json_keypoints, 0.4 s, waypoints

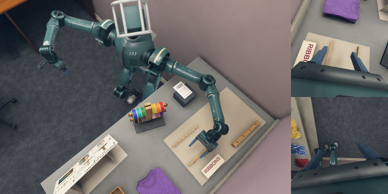R 433 -318 163, 0 0 -100, 0 -100 0, 110. L 385 686 110, 62 -17 -77, -28 -96 0, 75. Base. Camera 693 553 1274, -34 -24 -91, -56 83 -1
{"right": {"points": [432.4, -318.6, 282.6, 432.6, -253.5, 162.7, 432.5, -383.5, 162.5]}, "left": {"points": [311.1, 706.5, 202.5, 371.8, 640.0, 110.1, 398.1, 731.4, 110.5]}, "base": [0.0, 0.0, 0.000]}

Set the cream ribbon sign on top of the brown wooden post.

{"right": {"points": [432.3, -318.4, 282.0, 432.4, -253.3, 162.1, 432.3, -383.3, 162.0]}, "left": {"points": [275.0, 819.3, 161.0, 346.1, 784.4, 59.1, 339.2, 879.1, 66.4]}}
